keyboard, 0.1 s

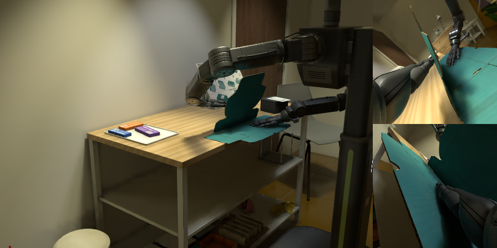R 399 577 1827, -34 94 3, -93 -34 9, 25, tips 46 87 62, 22 120 81, 3 130 85, -15 122 82, -33 103 71. L 139 455 1735, 25 93 26, -64 37 -68, 25, tips 47 -87 63, 23 -120 81, 3 -128 86, -15 -122 82, -33 -103 72. Base. Camera 1339, 0 27 96, 100 1 0

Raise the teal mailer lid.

R> x15 L> a12 f1 w12 i1 q3 thumb -1 0 0
